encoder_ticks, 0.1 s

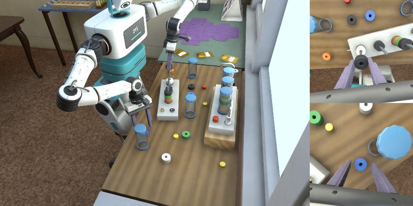R joints 82 72 -109 139 -123 77 -73, 313 -292 49, 15 -9 -98, -56 -83 0, 64. L joints 104 39 -101 131 -75 79 -75, 280 111 175, -13 -4 -99, 27 -96 0, 40. Torso joints 349. Base. Camera 795 -985 946, -38 65 -66, 89 45 -7
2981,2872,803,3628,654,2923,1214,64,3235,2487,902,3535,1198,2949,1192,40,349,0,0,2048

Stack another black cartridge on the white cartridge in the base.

2965,2863,797,3620,635,2913,1223,64,3199,2482,874,3537,1142,2926,1200,1,349,0,0,2048
